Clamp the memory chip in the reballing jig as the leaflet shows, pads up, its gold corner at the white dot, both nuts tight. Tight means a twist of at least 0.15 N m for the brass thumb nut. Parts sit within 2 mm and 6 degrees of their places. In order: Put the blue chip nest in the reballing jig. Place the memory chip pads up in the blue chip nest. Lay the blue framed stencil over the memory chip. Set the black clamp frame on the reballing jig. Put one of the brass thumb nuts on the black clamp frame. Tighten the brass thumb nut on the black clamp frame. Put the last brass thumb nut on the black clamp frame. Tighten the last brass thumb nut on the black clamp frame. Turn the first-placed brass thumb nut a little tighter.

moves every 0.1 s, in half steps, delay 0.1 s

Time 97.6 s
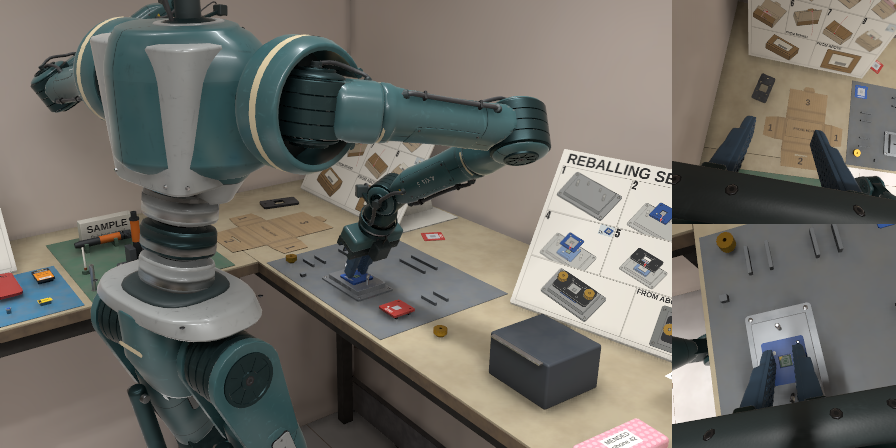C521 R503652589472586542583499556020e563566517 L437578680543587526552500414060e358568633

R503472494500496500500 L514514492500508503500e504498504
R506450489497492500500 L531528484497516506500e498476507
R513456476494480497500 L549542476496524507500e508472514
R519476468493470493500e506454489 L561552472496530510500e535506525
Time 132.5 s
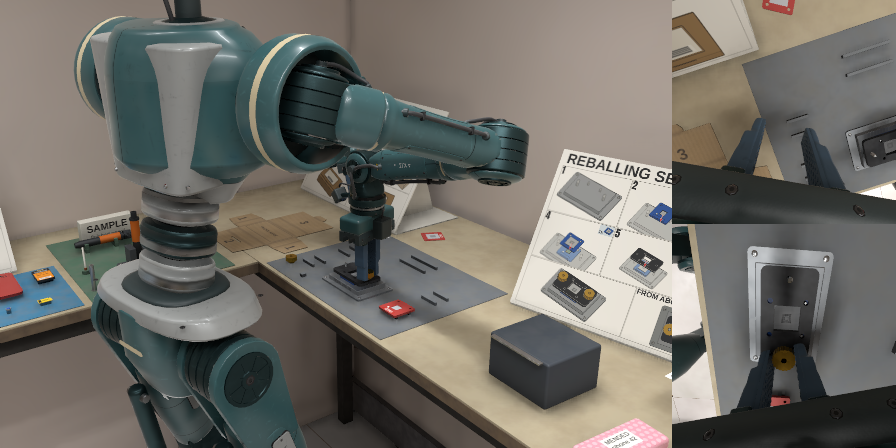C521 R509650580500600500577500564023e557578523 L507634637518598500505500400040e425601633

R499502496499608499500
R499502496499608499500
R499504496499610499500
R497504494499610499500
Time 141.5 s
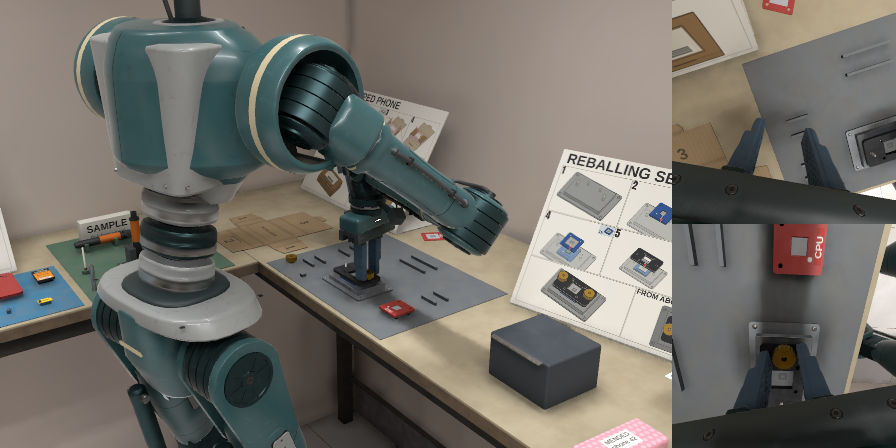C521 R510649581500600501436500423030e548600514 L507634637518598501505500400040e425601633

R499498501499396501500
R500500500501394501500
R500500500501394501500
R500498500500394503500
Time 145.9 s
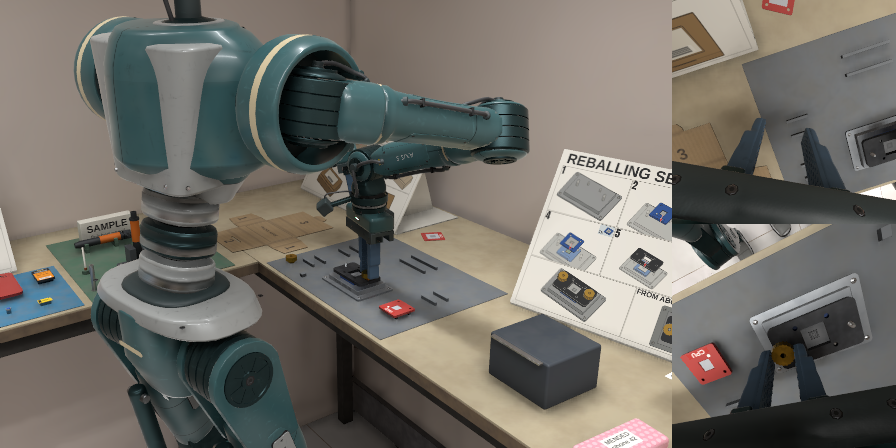C521 R510649580501600500479500598023e558571526 L507634637518598501505500400040e425601633

R494502503500608500500e497518494
R496502504501606499500
R494502506501606499500
R496502507501608499500
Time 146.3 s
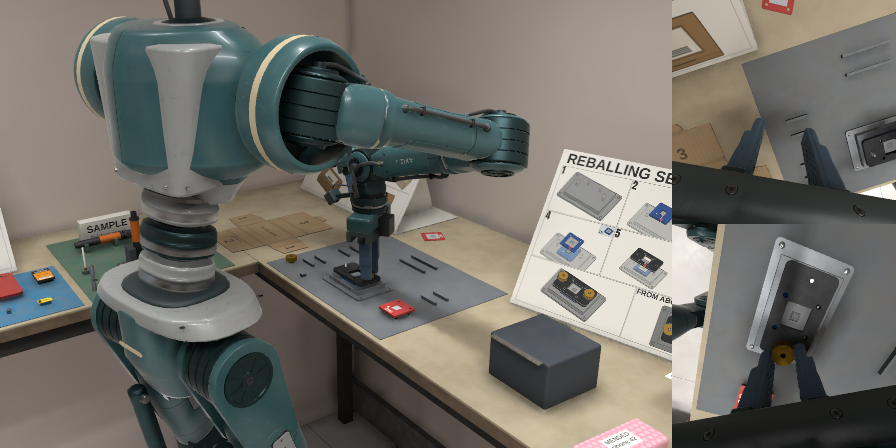C521 R510649580501600499548501588023e558574525 L507634637518598501505500400040e425601633

R496502507503608500500
R497502508503608500500
R498502507501608499500
R500504508503608497500
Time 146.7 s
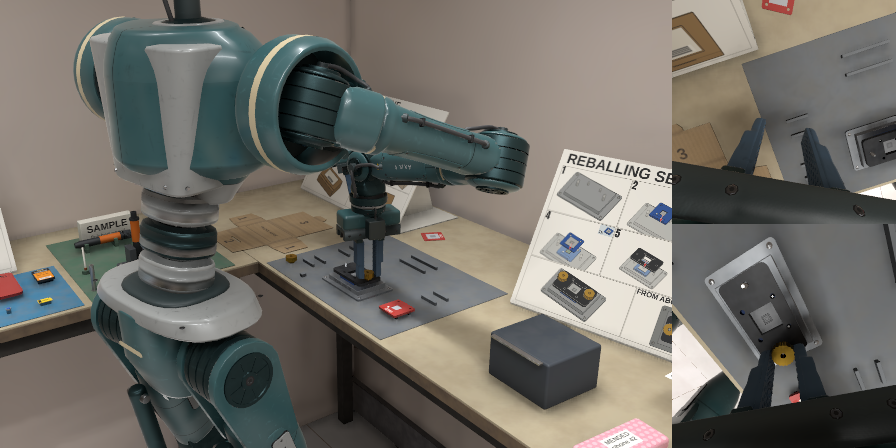C521 R510649579500600499599501513023e557582521 L507634637518598501505500400040e425601633

R500504508503608497500
R503504509502608496500
R504504507500608497500
R504504507502608496500
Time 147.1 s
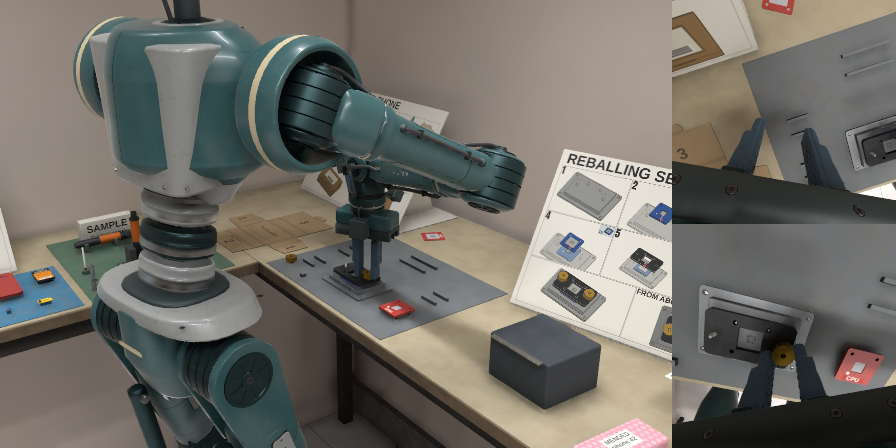C521 R509649580499600499577500436023e554588519 L507634637518598501505500400040e425601633

R506504506502608496500
R506504503500606497500
R506504503499608496500
R506504500499608496500e486524491
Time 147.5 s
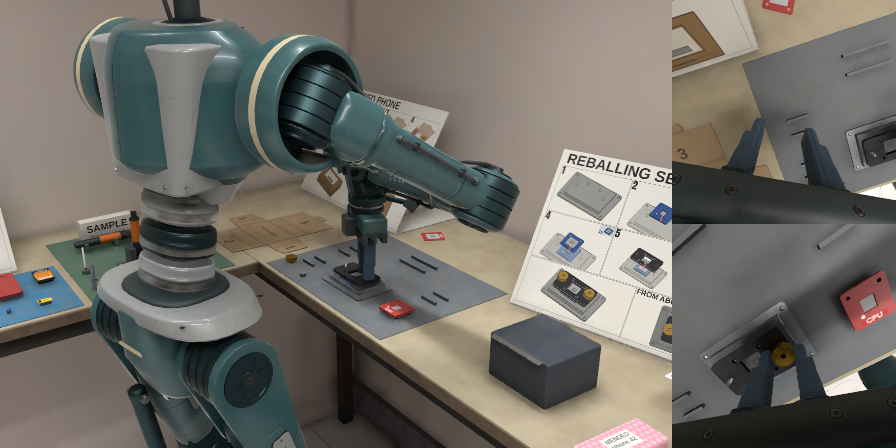C521 R509649580499600500505500400023e551595516 L507634637518598501505500400040e425601633

R506504500499608496500
R506504497499600496500
R506504497497562497500
R504504496499522499500
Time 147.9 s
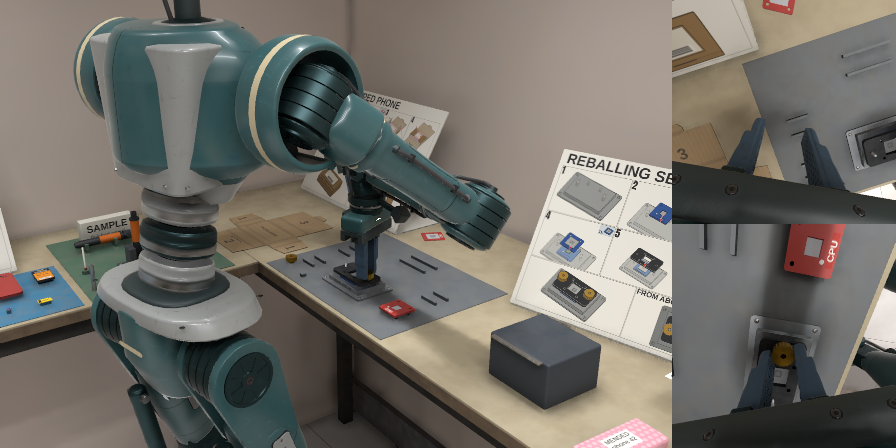C521 R509649581499600501439500421023e548599515 L507634637518598500505500400040e425601633

hold
hold
R500500500500500500500
hold
hold
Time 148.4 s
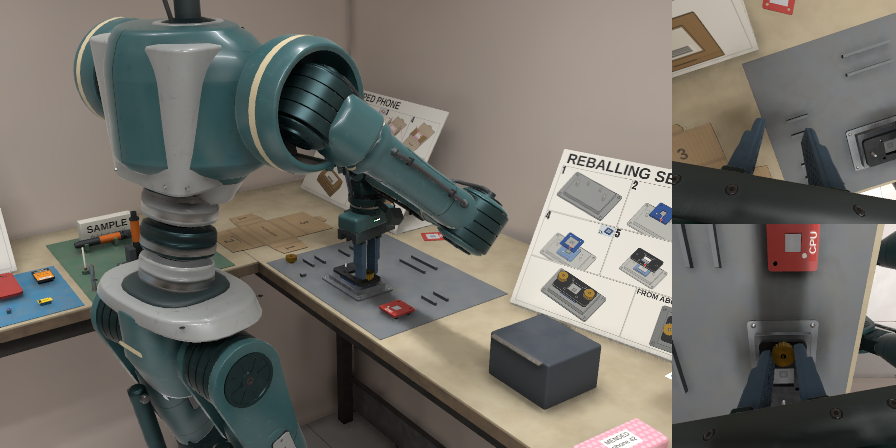C521 R509649581499600501431500428023e548600514 L507634637518598500505500400040e425601633

hold
R503502497499498499510
R504504496499492499507
R503504497497454500500
R500500500499412501500
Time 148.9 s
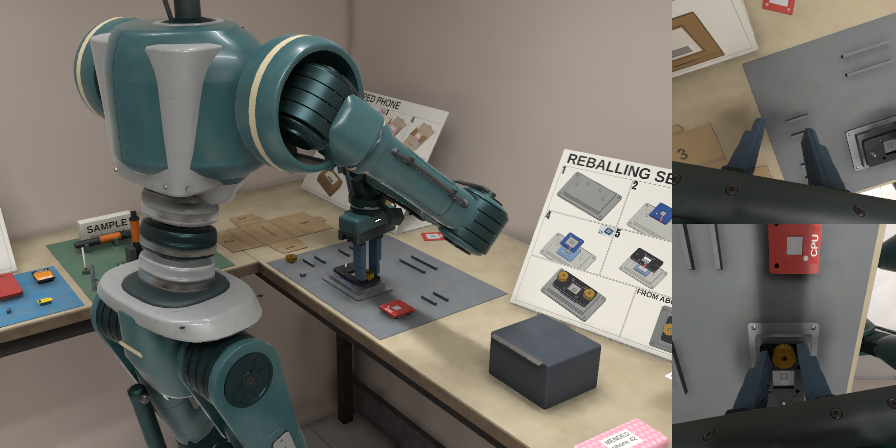C521 R510649581500600501433500426032e548600514 L507634637518598501505500400040e425601633

R501498501501396501500
R500500500503394503500
R500500500500392503500
R500498500500392503500
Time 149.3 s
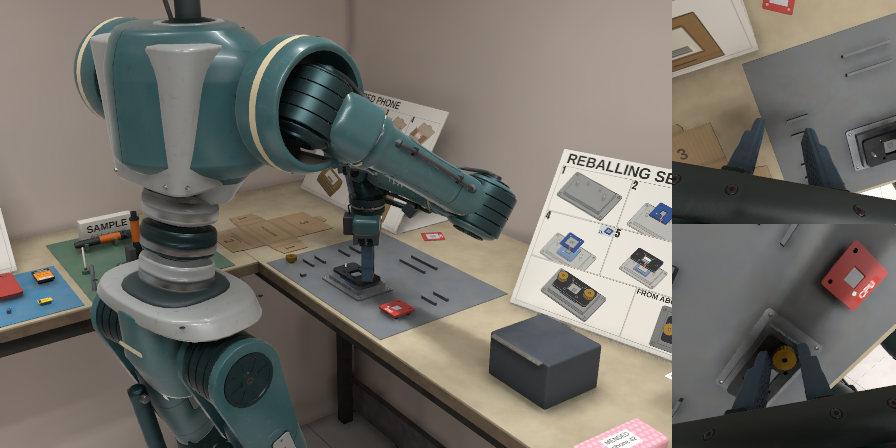C521 R510650580500600500511500401030e552592517 L507634637518598501505500400040e425601633

R499498501500392503500e517466515
R501500501501394501500
R501500501501394501500
R500498500500392503500
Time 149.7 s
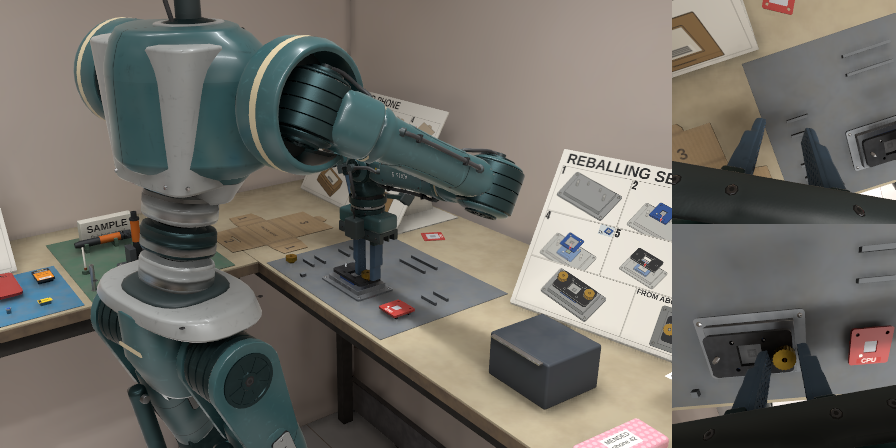C521 R510650581500600500574500433030e555587519 L507634637518598501505500400040e425601633

R500498500500392503500
R500500500501392501500
R501500501501394501500e507470513
R500498503500394503500
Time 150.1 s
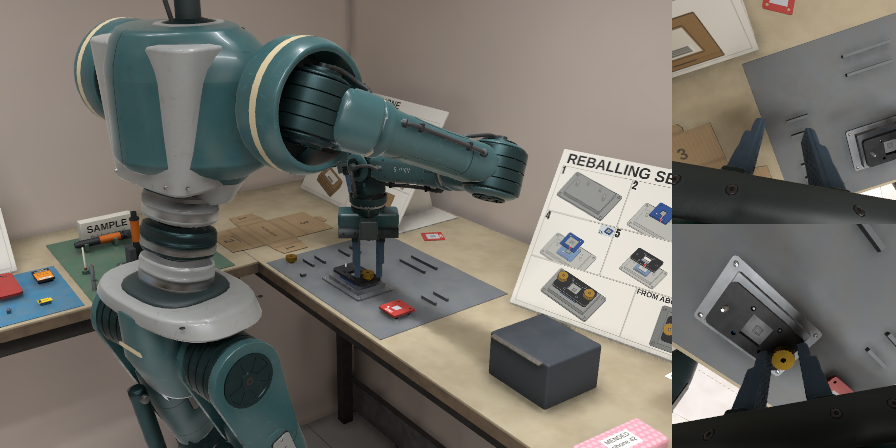C521 R510650580500600500598500520030e557580523 L507634637518598501505500400040e425601633

R499498501500392503500
R500500500501392501500
R500500500501392501500
R500500500501392501500
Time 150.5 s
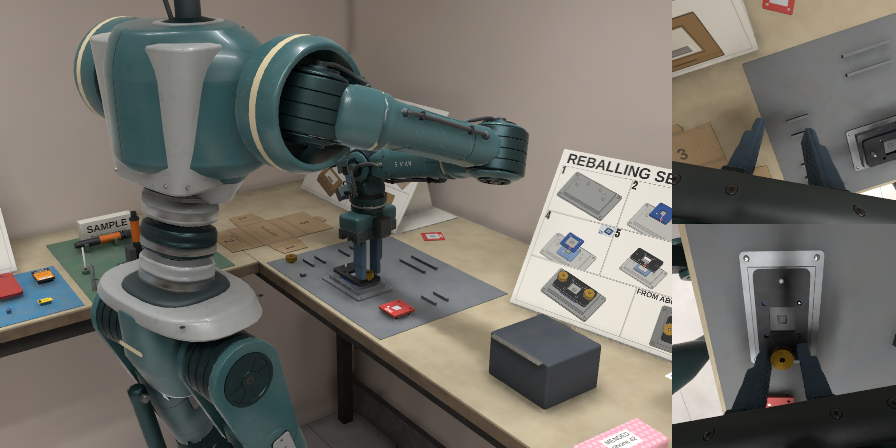C521 R510650581500600500561500579030e558576525 L507634637518598501505500400040e425601633

R501498501501392501500
R499498501500392500500e501474516
R499500501500392500500
R500500500500394503500
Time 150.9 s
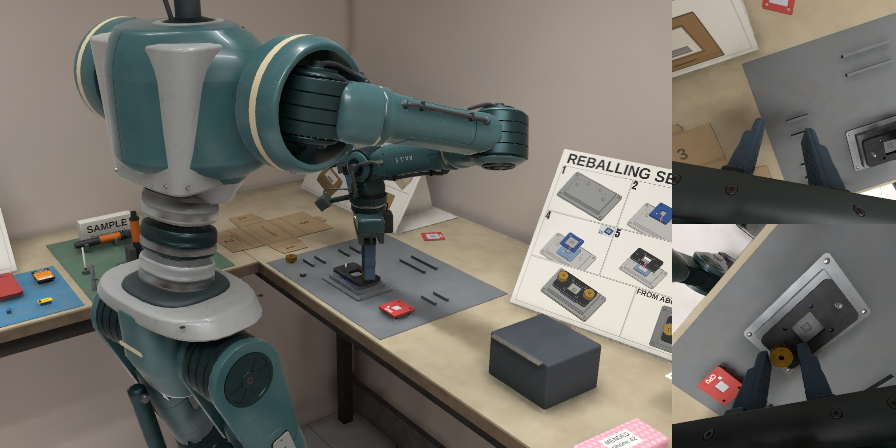C521 R510650580501600500482500598030e558570527 L507634637518598501505500400040e425601633

R500500500500394503500
R501500501500392500500e498474516
R500498503500392500500
R501498501501394501500
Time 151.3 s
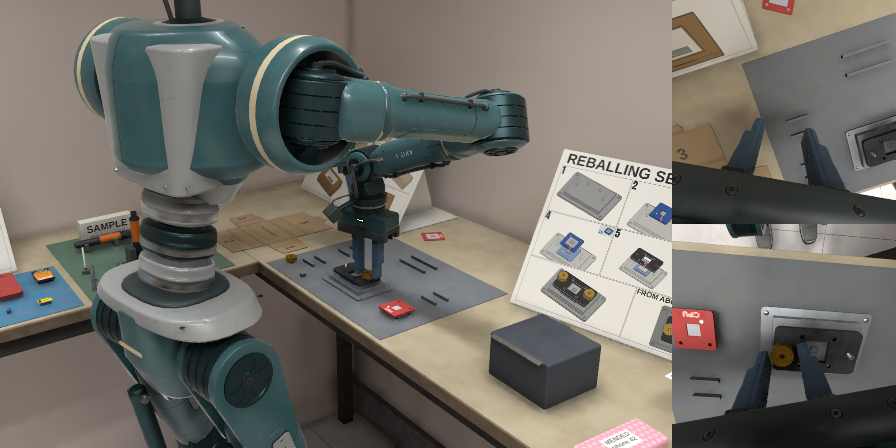C521 R510650581500600500410500544030e558564531 L507634637518598501505500400040e425601633

R500500500501394501500
R500500500500400500500
R499500501500438500500
R500500500500478500500
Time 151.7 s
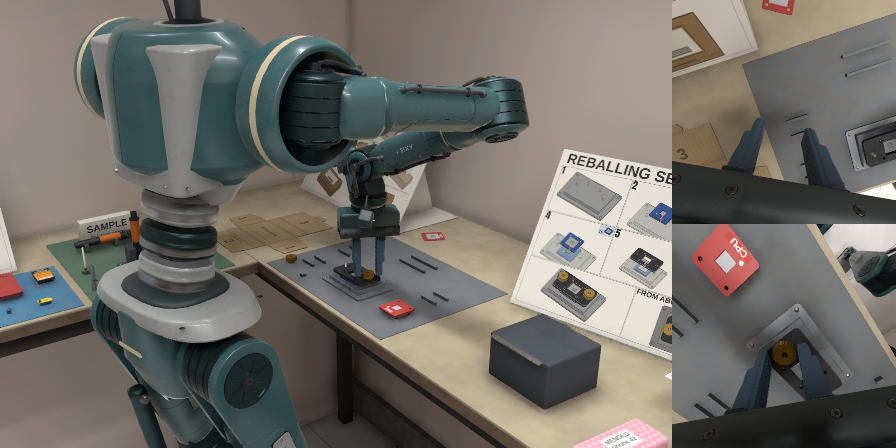C521 R510650581500600500404500471030e558561532 L507634637518598501505500400040e425601633

hold
R500500500500500500490
hold
hold
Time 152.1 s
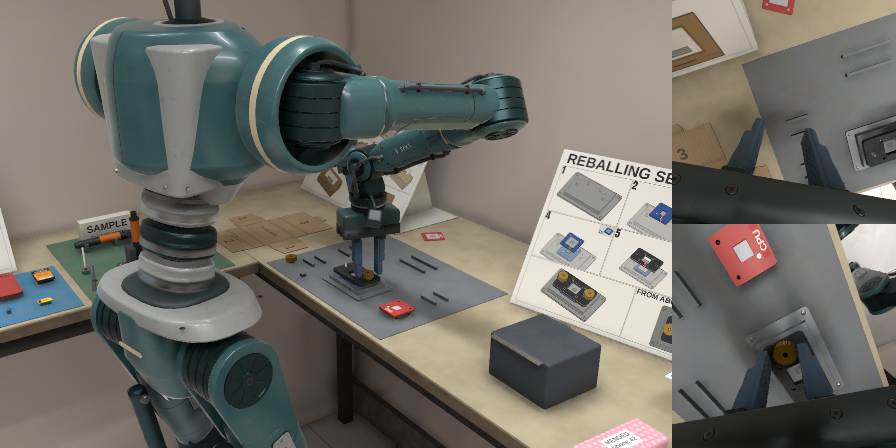C521 R510650580500600500406500467028e558561532 L507634637518598501505500400040e425601633

hold
R504500502500510500500
R504500502500548500495
R504500502499588499500
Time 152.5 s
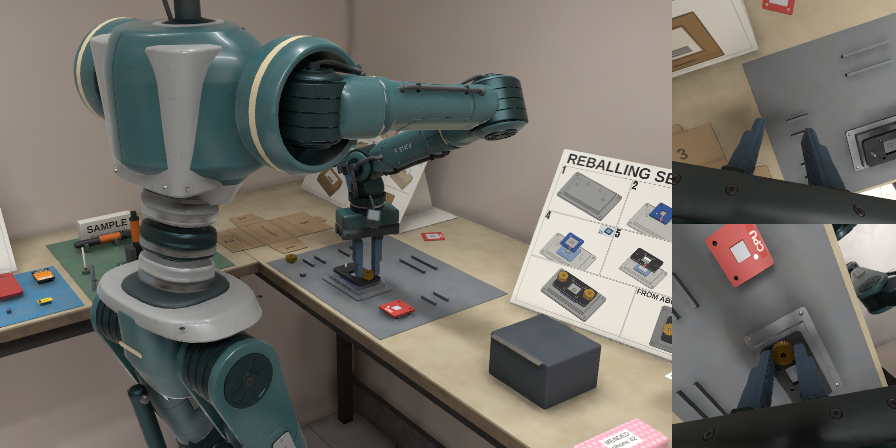C521 R509650580500600500405500469023e558561532 L507634637518598501505500400040e425601633

R503500500499604499500
R503500500500608497500
R500500500500608497500e500514494
R500500500499608499500
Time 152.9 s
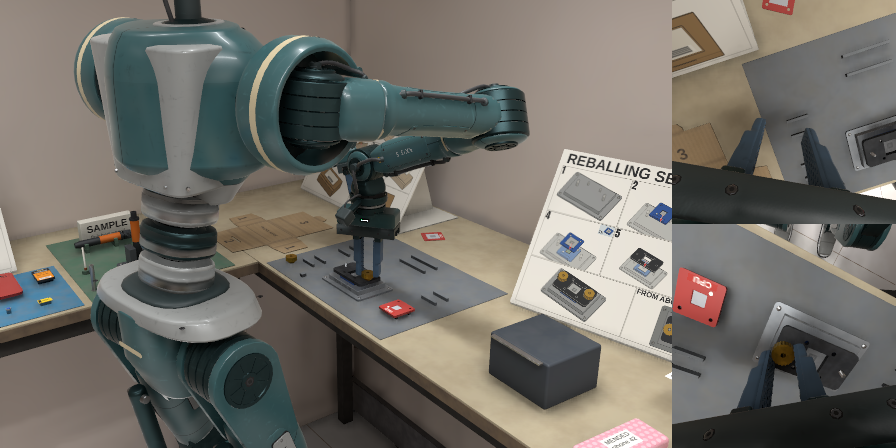C521 R510650580500600500414500551023e558566530 L507634637518598501505500400040e425601633

R497500500500608500500
R497500500500608500500
R496502501500606500500
R494502503500606500500
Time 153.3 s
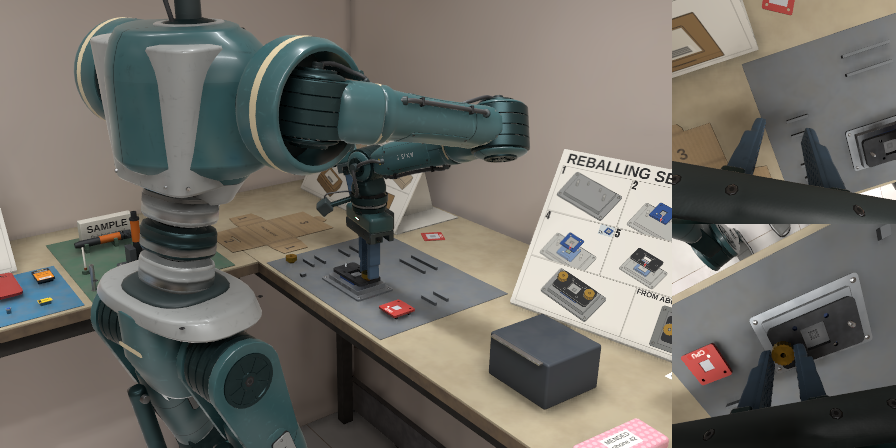C521 R510649580500600500469500595023e559569527 L507634637518598501505500400040e425601633

R496502504500608500500
R496502504501608499500
R494502506501608499500
R496502507501608499500
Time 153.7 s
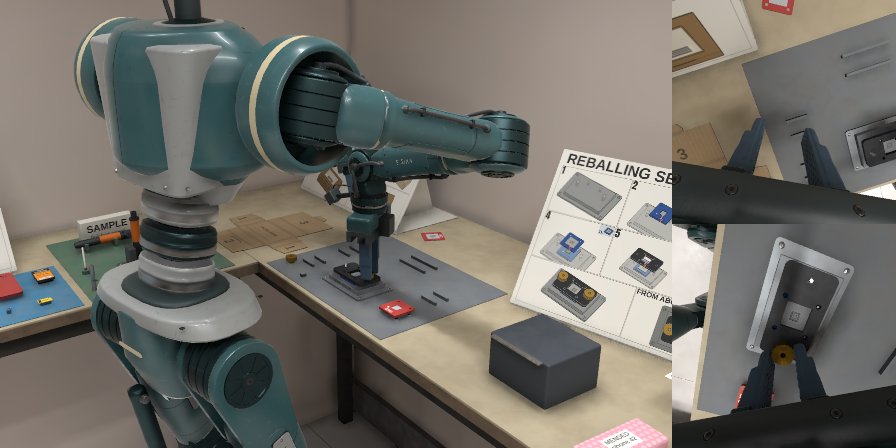C521 R510649580501600499549501587023e558574525 L507634637518598501505500400040e425601633

R496502507503608500500
R497502508503608500500
R500502508501606499500
R500502508503606497500
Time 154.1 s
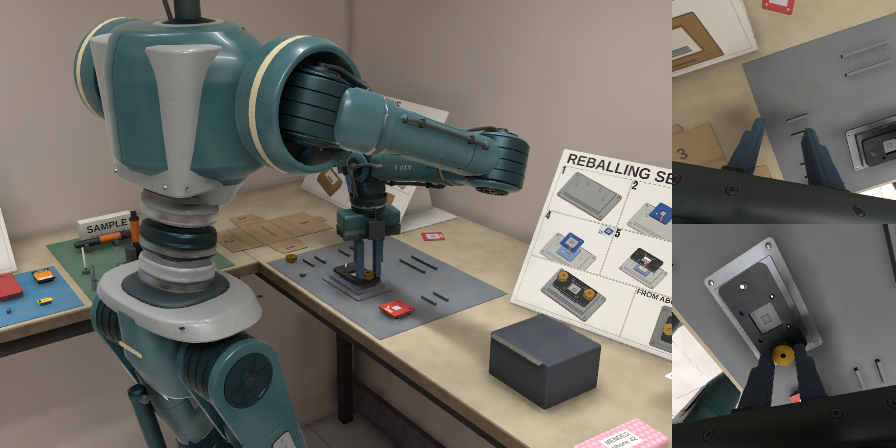C521 R510649579500600499597501523023e557580522 L507634637518598501505500400040e425601633

R500502508503608497500e492522491
R503502509502608496500
R504504507502608496500
R504504507502608496500
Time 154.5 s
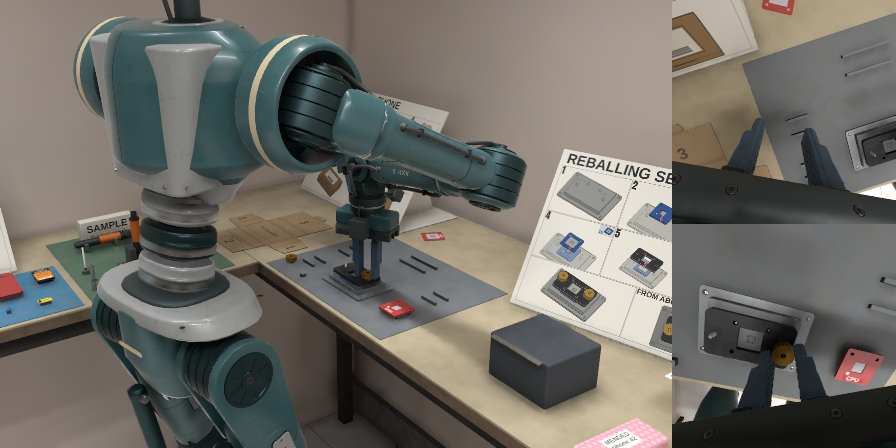C521 R509649580499600499583500444023e555586520 L507633637518598501505500400040e425601633

R504504504502608496500
R506504503500608497500
R506504503500608497500
R506504500499608496500
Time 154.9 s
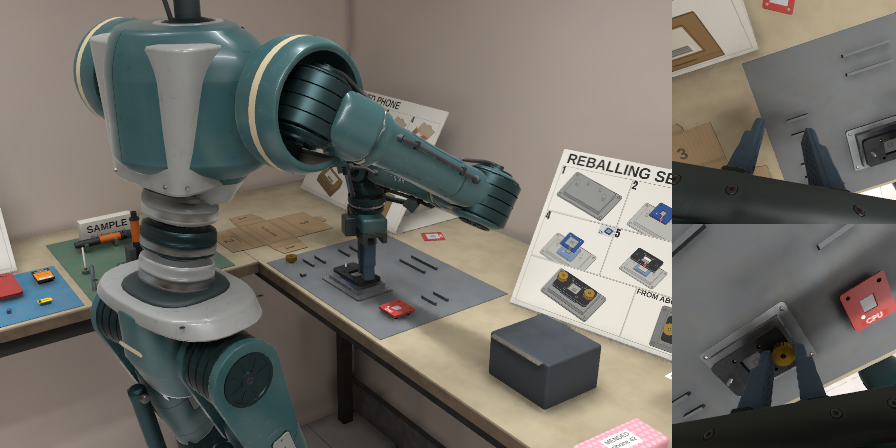C521 R509649580499600500515500401023e552592517 L507634637518598501505500400040e425601633

R506504500499608496500
R504504499497600497500
R506504497497562497500
R504504496499522499500
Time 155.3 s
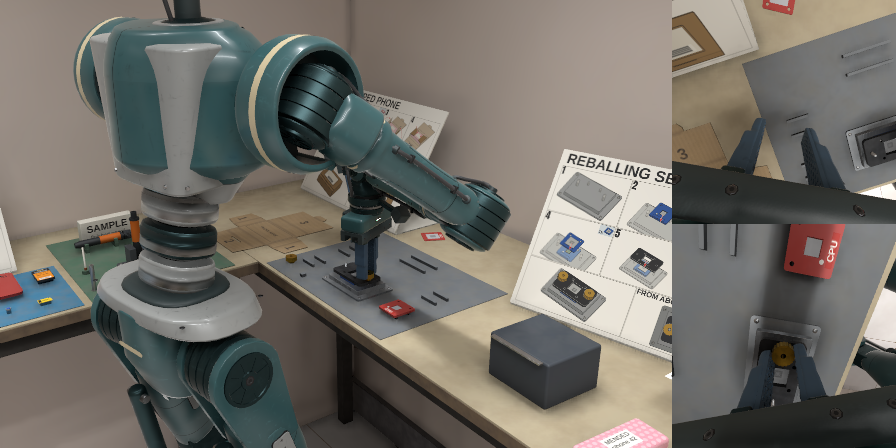C521 R509649581499600501439500421023e548599515 L507634637518598500505500400040e425601633

hold
hold
R500500500500500500500
hold
hold
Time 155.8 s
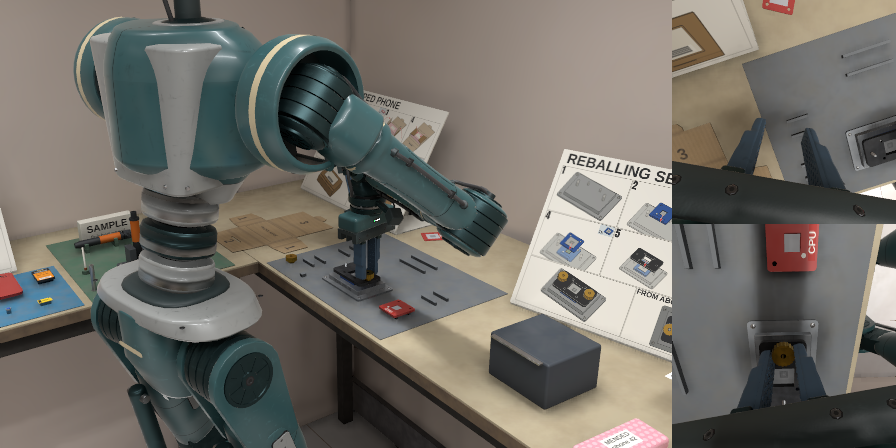C521 R509649581499600501431500428023e547600514 L507634637518598501505500400040e425601633

hold
R503502497499498499510
R504504496499492499507
R504504496499458499500
R499500499499422501500
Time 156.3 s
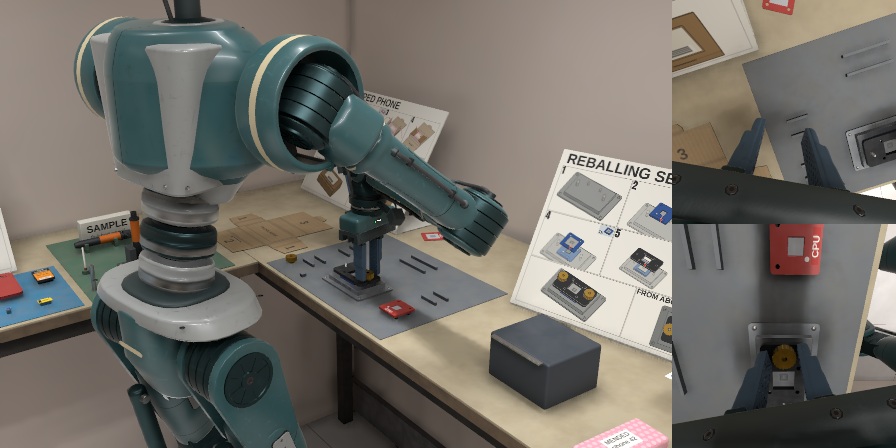C521 R510650581500600501436500423030e548600514 L507634637518598501505500400040e425601633

R500498500500406503500
R501500501500402503500
R500500500501402501500
R500500500501404501500
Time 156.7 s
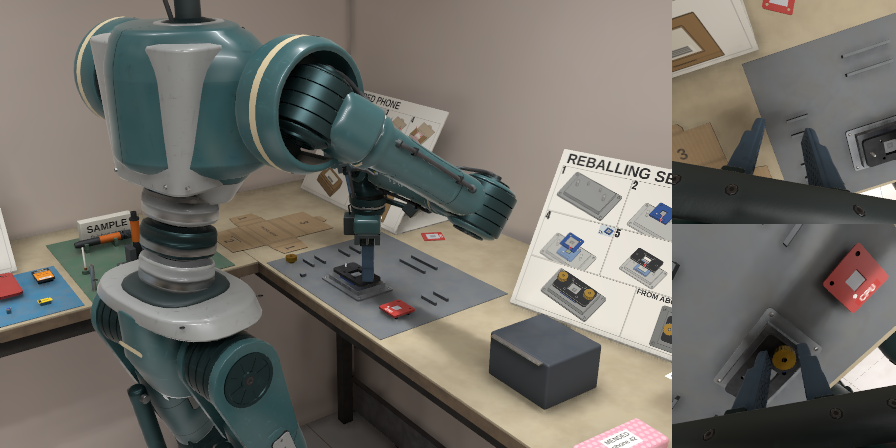C521 R510650580500600500512500401030e552593517 L507634637518598501505500400040e425601633

R501498501501404501500e517468512
R500498500500404503500
R500500500500402503500
R500500500501402501500
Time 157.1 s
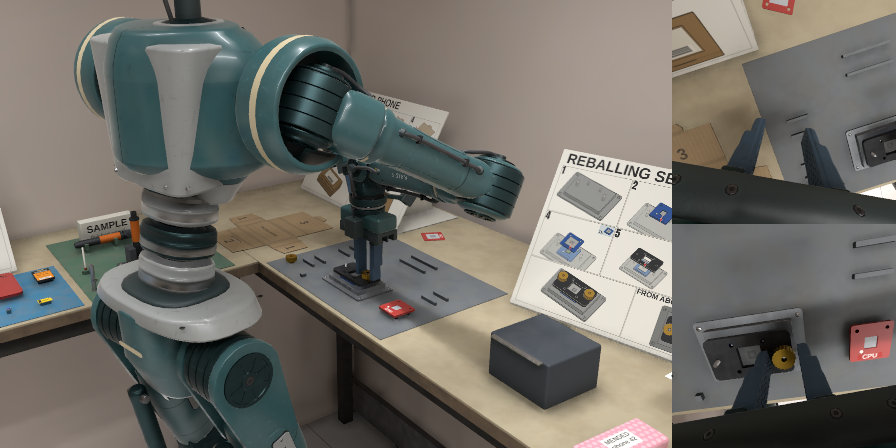C521 R510650580500600500576500435030e555587519 L507634637518598501505500400040e425601633

R500500500501404501500
R501500501500410503500
R500498503500444500500
R500498500500482500500
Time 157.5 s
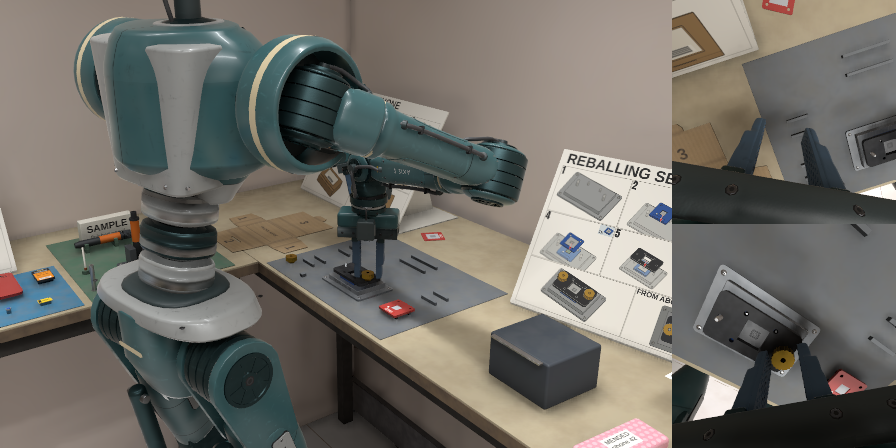C521 R510650581500600500600500491030e556583521 L507634637518598501505500400040e425601633

R500500500
R500500500500500500490
hold
R500500500
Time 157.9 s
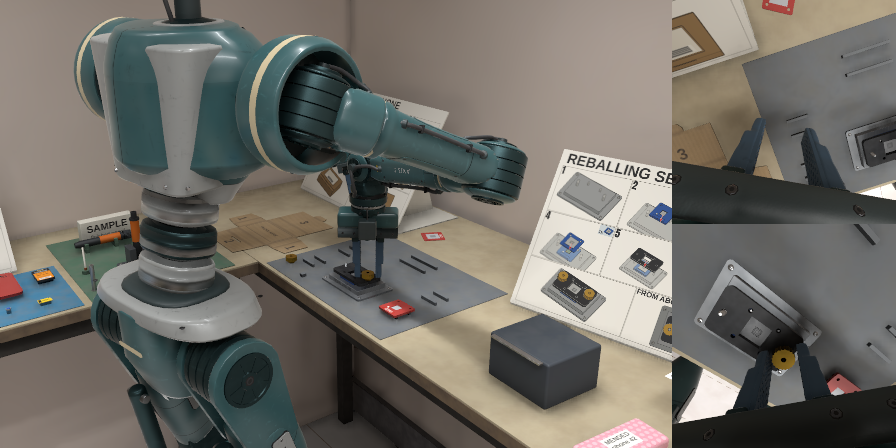C521 R510649580500600500600500492024e556583521 L507634637518598501505500400040e425601633

hold
R501500499500508500500
R501500499500542500495
R501502499499578499500
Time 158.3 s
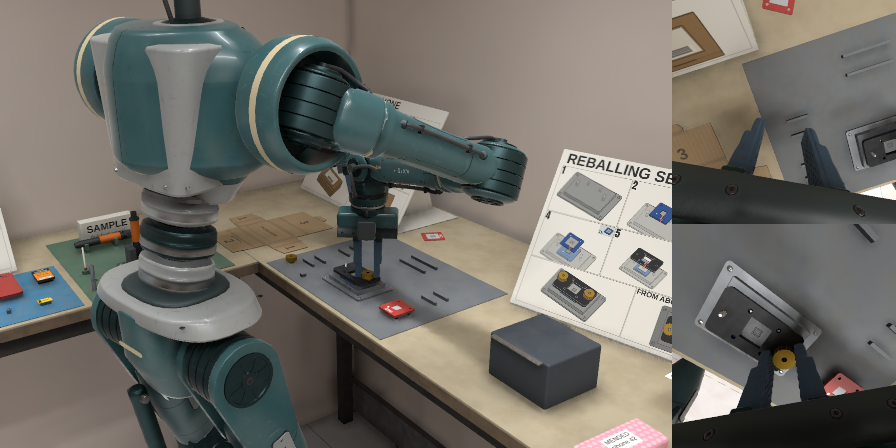C521 R510649581500600500598500478023e556584520 L507634637518598500505500400040e425601633

R501502499499594499500
R500502500499598499500e492520491
R499502499500598497500
R499502499499596496500
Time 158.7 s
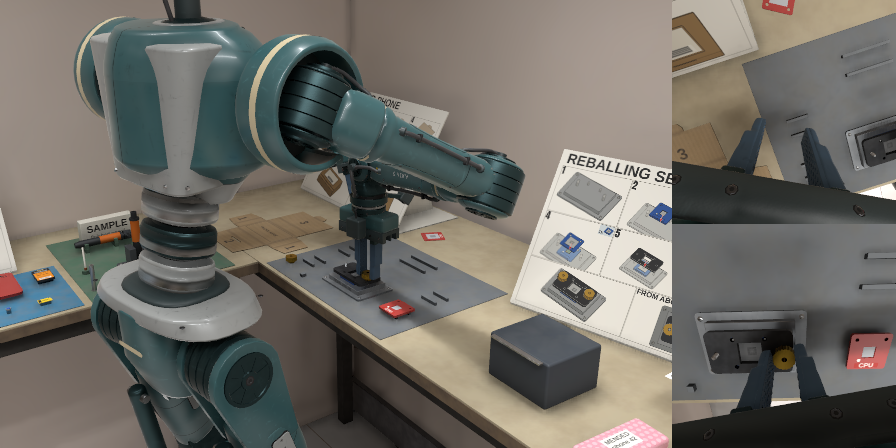C521 R510649581500600501557501418023e554589518 L507634637518598501505500400040e425601633

R499502499499596499500
R499502499499598499500
R499502499499598499500
R497502500499596499500
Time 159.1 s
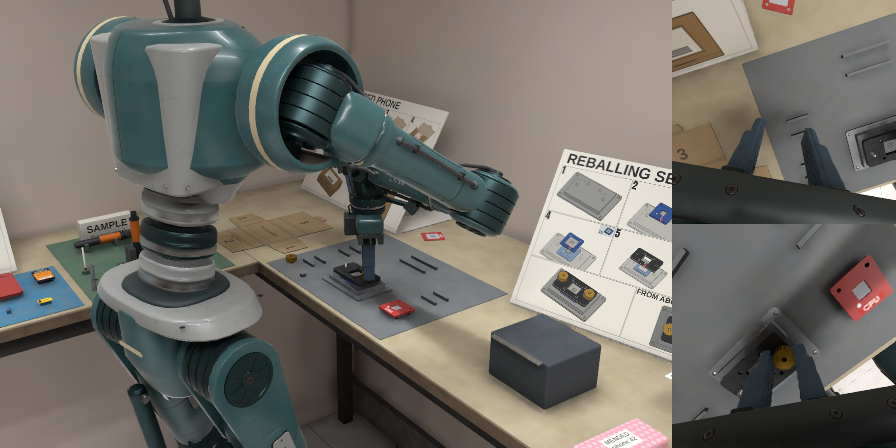C521 R510649580500600500486500401023e551595516 L507634637518598500505500400040e425601633

R497502500499596499500
R497502500500590500500
R499504499500556500500
hold
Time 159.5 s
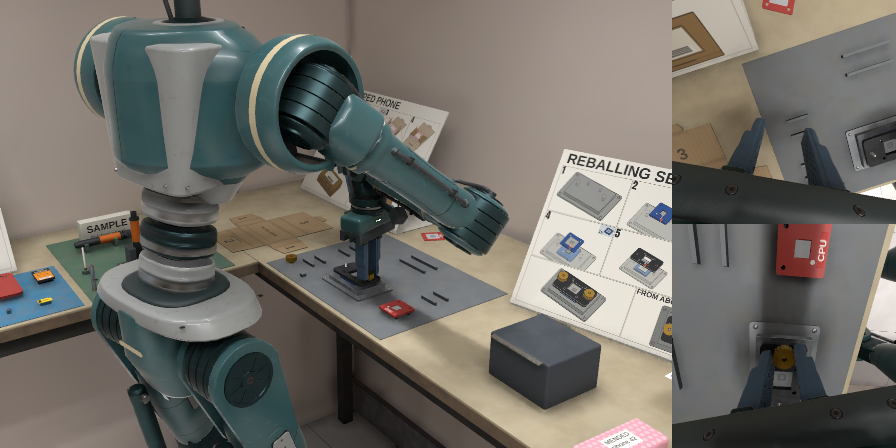C521 R510649580500600500434500425023e548600514 L507634637518598500505500400040e425601633

hold
hold
R500500500500500500500
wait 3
R500500500500498500510
hold
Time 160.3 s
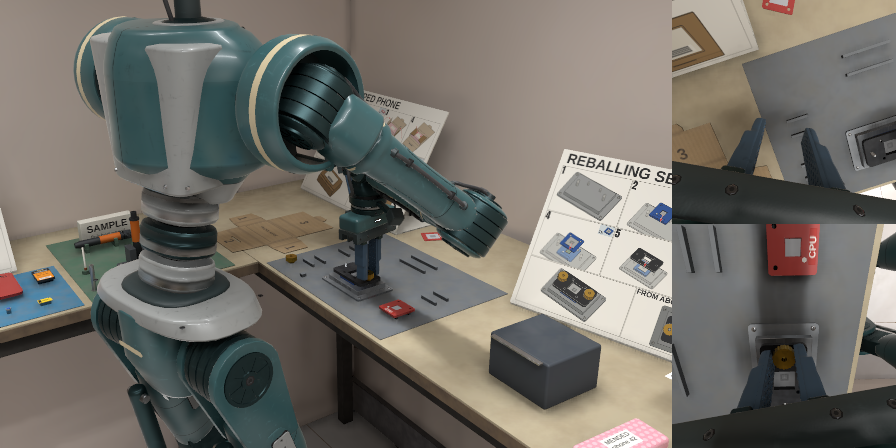C521 R510649580500600500431500428023e547600514 L507634637518598500505500400040e425601633

R500500500500500500500
hold
R501488499500498500500 L491502508499496501500
R504460490500492500500 L471504528500486506500
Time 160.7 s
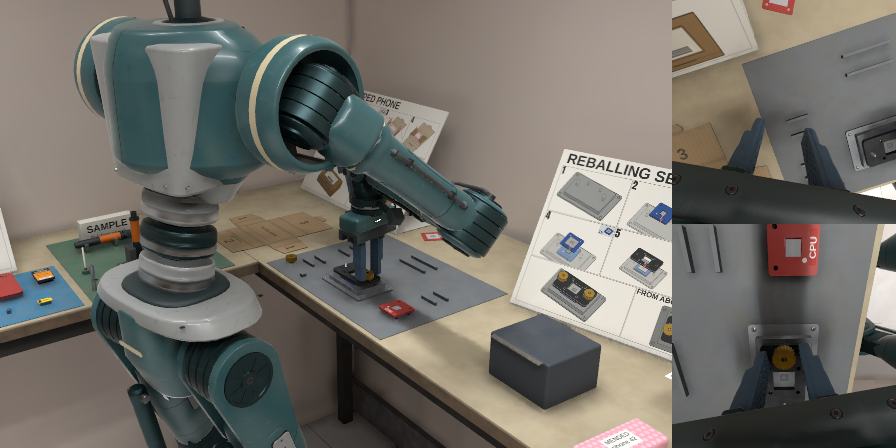C521 R510649580500600500431500428033e547600514 L507634637518598501505500400040e425601633

R512442478499486499500 L452506546500476508500
R522448459497476497500 L439508558498470510500
R531460446497466497500 L435508562497466511500
R537472437496464496500 L432510562497466511500
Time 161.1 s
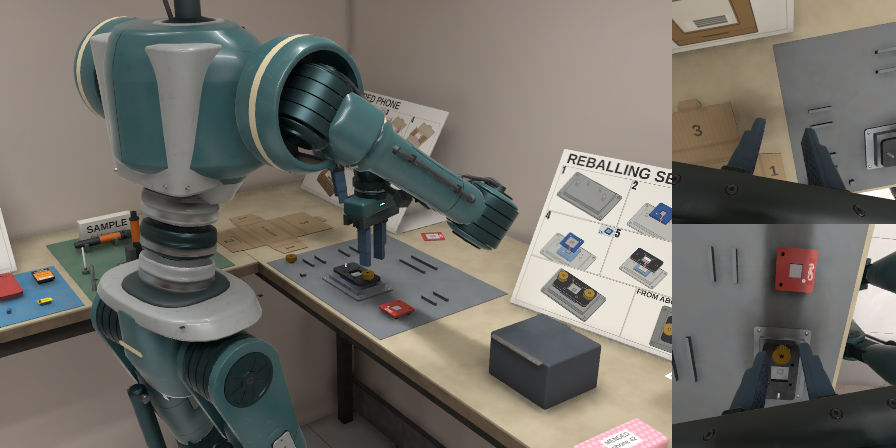C521 R513639575502600500440501420033e552596511 L497635646512599502521500402040e419600635

R537478434496464496500 L429512556496466510500e456486515
R537482434497464497500 L425514549494466511500e452482516
R538484433497464497500 L424518528496470510500
R538486433499464496500 L430528487497480506500
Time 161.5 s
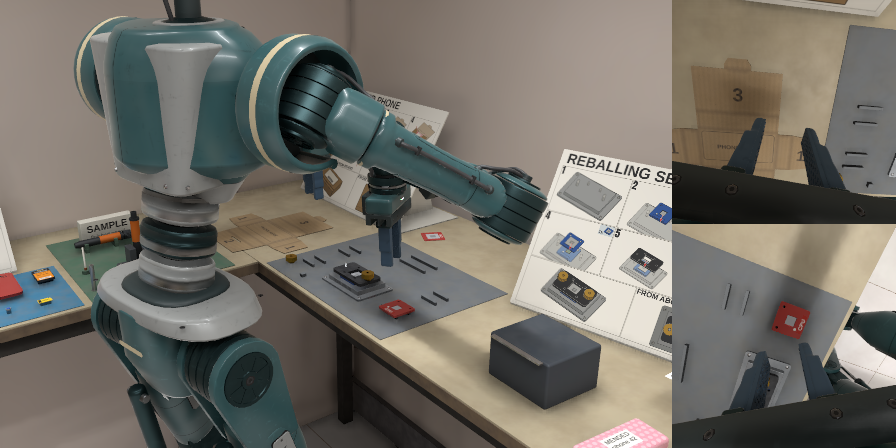C521 R522634559506600499468500405033e559586493 L480638660502600501549499413040e406597638

R538486433497464494500 L443532449498490504500
R538484436499464496500 L469528419
R540484437500464494500 L492524402
R537486437500466494500 L507522397
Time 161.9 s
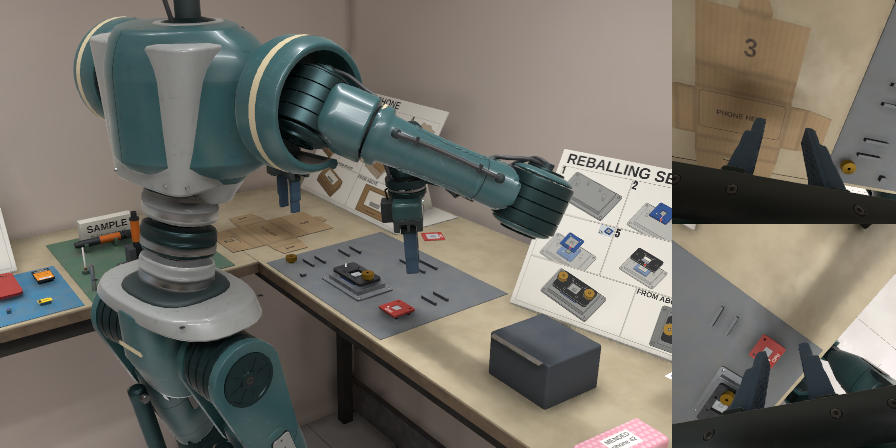C521 R530630544510599500496501400033e560576474 L470644647500600500555500416040e396601634

R532488444500470497500 L511520396
R524492461500478497500 L512520397e510520485
R512496478500488497500 L511518407e513512490
R506498492 L509512431e513506496
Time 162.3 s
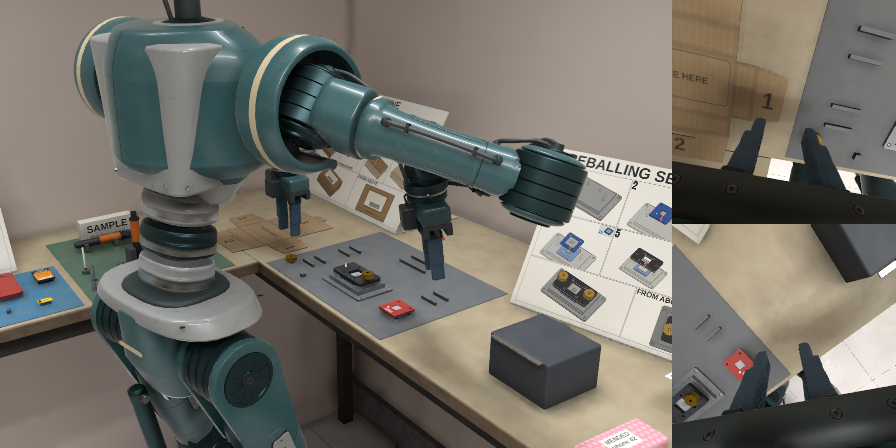C521 R536628534513599503515501401033e558569463 L471648627500600500555500416040e397605631

L504508455e510500502
R500500500 L503504480e503498503
hold
hold
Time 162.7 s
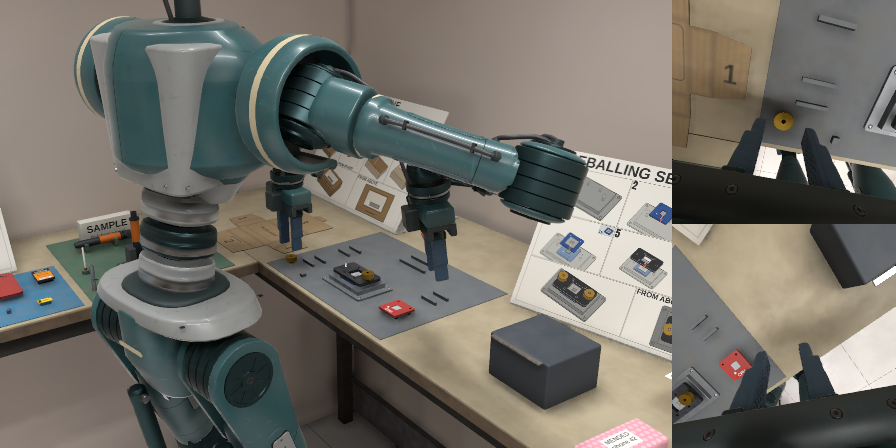C521 R537628533514599503516500401033e557568461 L473650616500600500555500416040e400606630

hold
L497526500
L496548501
L499544501
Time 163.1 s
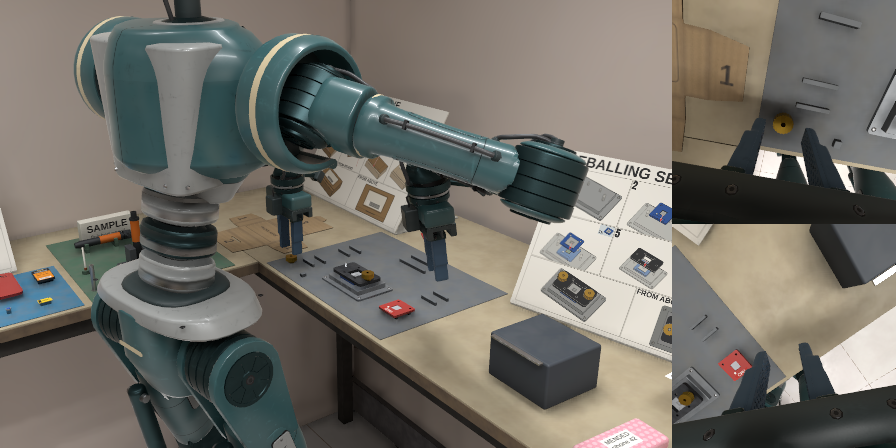C521 R537628533514599503516500401033e557568461 L472656616500600500555500416040e398607629

L501526501
R500500500500498500500 L501512499
hold
hold
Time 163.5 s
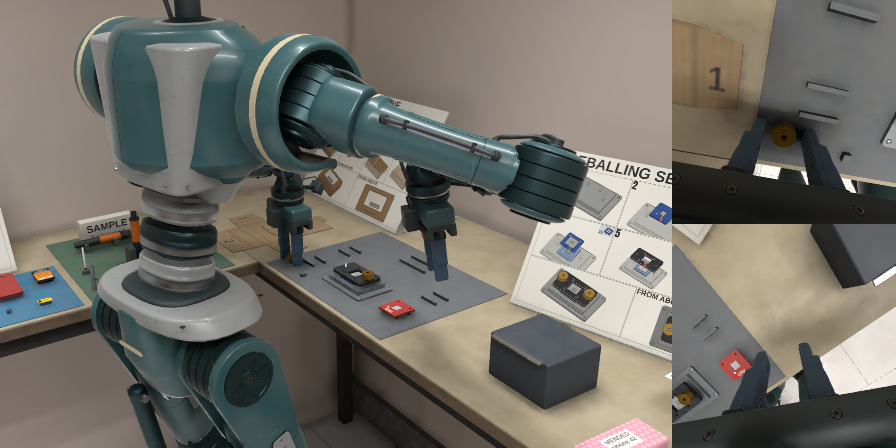C521 R537628533514599503517500401033e557568461 L472659616500600500555500416040e398607628

L499500501500500500479
hold
hold
hold
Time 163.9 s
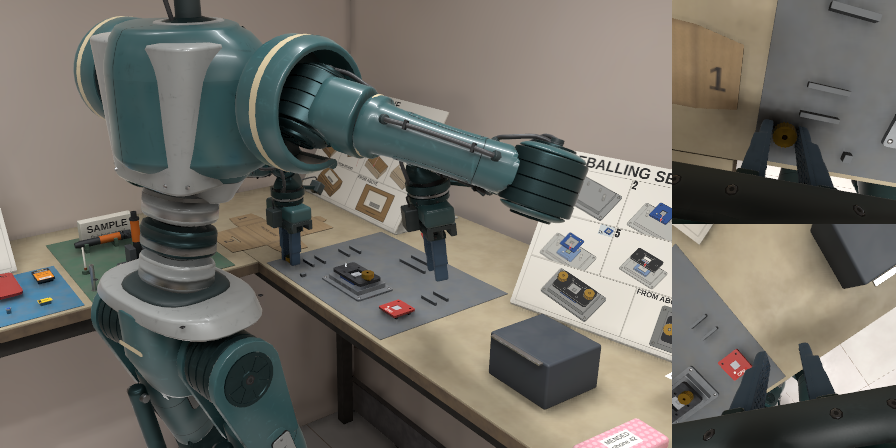C521 R537628533514599503517500401033e557568461 L472659616500600500554500416024e398607628

L500494500500498500500
L506462503500496500500
L514428509500492500495
L529414519500484500500e539468538
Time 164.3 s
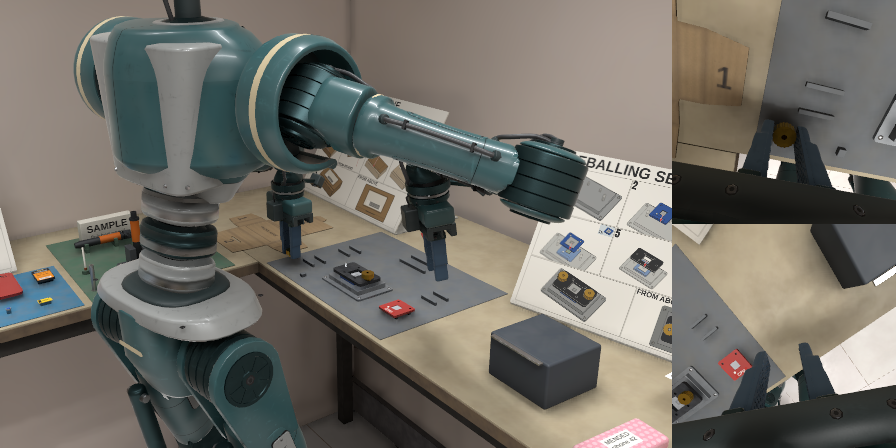C521 R537628533514599503517500401033e557568461 L473653617500600500556500417023e399607629

L543414531500478500500e554446554
L556418538499476501500e562434554
L564426530499476501500e570432544
L568454493500474500500e576450524
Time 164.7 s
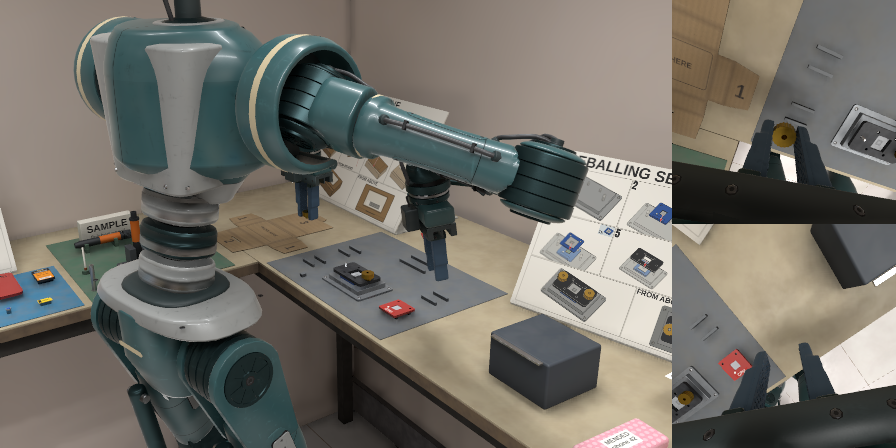C521 R537628533514599503517500401033e557568461 L485633624500600500571500430023e414592641

L568486452500474500500e578472506
L553518425500474500500e568496487
L534540414501474499500e553522471
L526554411501474499500
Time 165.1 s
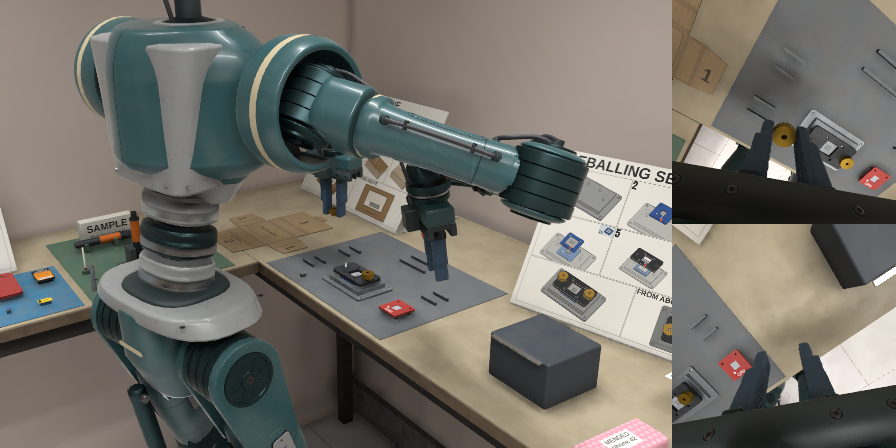C521 R537628533514599503517500401033e557568461 L496634612500600500583501444023e426589640

L522560416500476500500
L516558438499482499500
L509552463499488499500
L503532486
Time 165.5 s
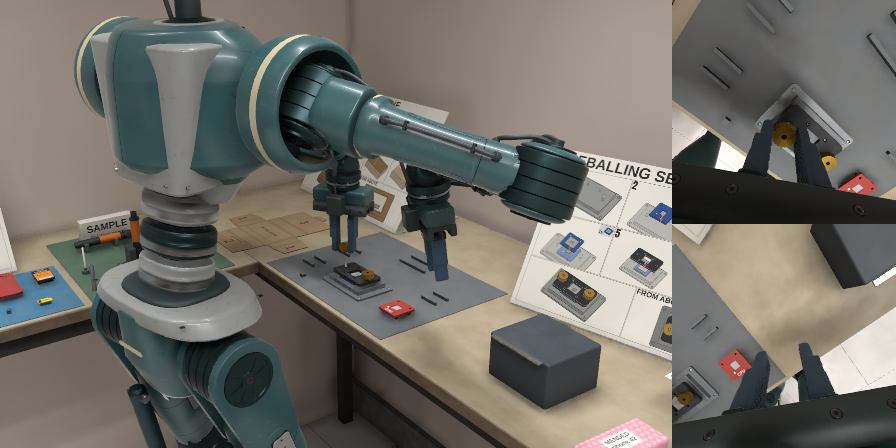C521 R537628533514599503517500401033e557568461 L500647596500600501591500458023e434598631

L502510496500498500500
hold
hold
L499500501
L499502501
